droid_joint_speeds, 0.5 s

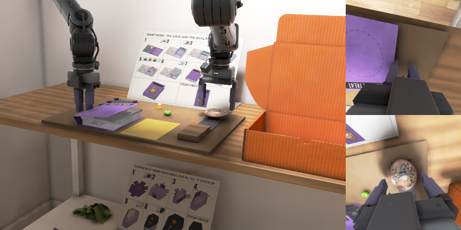R joints -4 5 -11 83 -17 -77 29, 379 -186 62, 0 0 -100, 0 -100 0, 94. L joints 46 37 -124 99 -30 -42 -41, 180 198 38, 0 0 -100, 0 100 0, 29. Torso joints 757. Base. Camera -810 -559 376, 88 39 -28, 42 -91 3

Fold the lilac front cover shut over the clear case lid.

[0.00, 0.00, 0.00, 0.00, 0.00, 0.00, 0.00, 0.00, -0.01, -0.04, 0.05, 0.02, -0.09, -0.04, 0.07, 0.69, 0.000, 0.000, 0.000, 0.000]
